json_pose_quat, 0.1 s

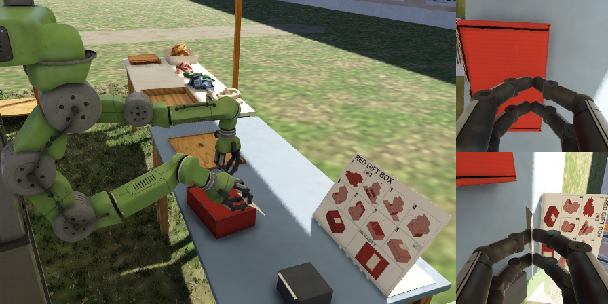R 546 -214 202, 79 -8 -61, 61 -6 79, 0, tips 18 -4 145, 18 6 145, -18 5 146, -18 -4 146. L 624 27 169, 3 0 -100, 100 2 3, 0, tips 19 7 146, 18 -6 146, -18 -8 146, -18 5 146. Base. Camera -2 -1006 848, 46 77 -45, 86 -50 3
{"right": {"position": [0.546, -0.214, 0.202], "rotation": [0.328, 0.665, 0.602, 0.297], "gripper": 0.000, "thumb": [0.018, -0.004, 0.145], "index": [0.018, 0.006, 0.145], "middle": [-0.018, 0.005, 0.146], "ring": [-0.018, -0.004, 0.146]}, "left": {"position": [0.624, 0.027, 0.169], "rotation": [0.012, 0.701, 0.713, 0.012], "gripper": 0.000, "thumb": [0.019, 0.007, 0.146], "index": [0.018, -0.006, 0.146], "middle": [-0.018, -0.008, 0.146], "ring": [-0.018, 0.005, 0.146]}, "base": [0.000, 0.000, 0.000]}

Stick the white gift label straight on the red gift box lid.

{"right": {"position": [0.547, -0.150, 0.190], "rotation": [0.345, 0.638, 0.603, 0.330], "thumb": [0.018, 0.024, 0.125], "index": [0.018, -0.035, 0.113], "middle": [-0.018, -0.038, 0.110], "ring": [-0.018, 0.037, 0.112]}, "left": {"thumb": [0.019, 0.005, 0.144], "index": [0.018, -0.002, 0.144], "middle": [-0.018, -0.004, 0.144], "ring": [-0.018, 0.002, 0.144]}}
